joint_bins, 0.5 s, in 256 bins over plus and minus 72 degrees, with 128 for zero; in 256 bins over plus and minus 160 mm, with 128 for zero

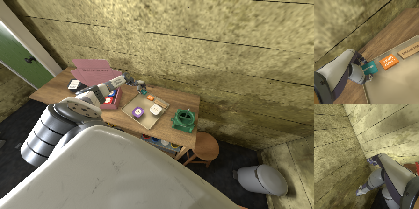R joints -35 7 65 138 75 -41 32, 328 -483 397, 87 32 -36, 44 -83 33, 96, tips 15 -12 123, 21 106 124, 4 106 125, -13 107 122, -28 104 102. L joints 28 52 -35 47 101 -41 -38, 563 521 50, -2 -24 -97, -100 6 0, 20, tips 15 -22 124, 15 -72 125, 6 -44 64, -10 -41 57, -22 -41 51. Torso joints 902. Base. Head 36 54. Camera 110 42 753, 47 34 -81, 58 -81 0

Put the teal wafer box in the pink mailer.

128 128 128 128 128 128 128 255 128 128 128 128 128 128 128 128 128 128 128 128 128 128 128 105 159 124 175 111 153 192 16 128 128 128 128 128 128 128 127 127 127 127 127 128 128 128 128 128 128 128 128 128
